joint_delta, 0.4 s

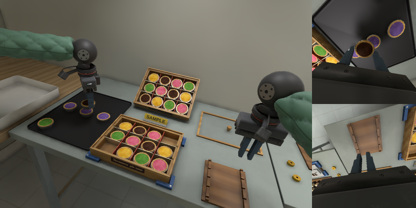R joints 92 106 -73 121 99 -106 38, 432 -675 143, 0 0 -100, 36 93 0, 14. L joints 104 14 -97 94 103 -86 12, 733 -152 94, 1 0 -100, 92 40 1, 56. Torso joints 455. Camera 82 -356 513, 84 -9 -53, -4 -99 11

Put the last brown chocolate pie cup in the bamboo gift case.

L509459512564509512603499
